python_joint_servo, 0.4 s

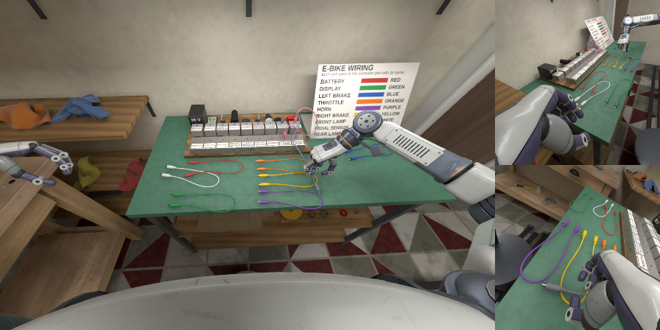R joints 54 63 -61 95 112 -78 -59, 454 -275 38, -21 1 -98, 6 100 0, 13, tips 17 28 107, 17 67 108, 6 43 74, -10 40 66, -22 40 60. L joints 78 95 -81 83 146 -83 -49, 390 479 183, -25 -49 -84, -75 64 -15, 24, tips 15 -28 124, 21 -66 125, 4 -66 125, -12 -67 122, -27 -69 109. Torso joints 675. Base. Camera 125 -4 539, 61 -3 -79, -5 -100 0
right.servo_j([0.942, 1.095, -1.058, 1.666, 1.949, -1.366, -1.024])
right.gripper.move(0.013)
right.move_thumb(0.017, 0.028, 0.107)
right.move_index(0.017, 0.067, 0.108)
right.move_middle(0.006, 0.043, 0.074)
right.move_ring(-0.010, 0.040, 0.066)
right.move_little(-0.022, 0.040, 0.060)
left.servo_j([1.355, 1.659, -1.416, 1.454, 2.555, -1.447, -0.854])
left.gripper.move(0.024)
left.move_thumb(0.015, -0.028, 0.124)
left.move_index(0.021, -0.066, 0.125)
left.move_middle(0.004, -0.066, 0.125)
left.move_ring(-0.012, -0.067, 0.122)
left.move_little(-0.027, -0.069, 0.109)
torso.move(0.675)
base.move(0.000, 0.000, 0.000)

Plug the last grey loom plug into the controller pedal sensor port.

right.servo_j([0.948, 1.046, -1.086, 1.616, 1.978, -1.502, -1.076])
right.move_thumb(0.017, 0.027, 0.106)
right.move_middle(0.006, 0.044, 0.074)
right.move_little(-0.021, 0.040, 0.060)
left.gripper.move(0.023)
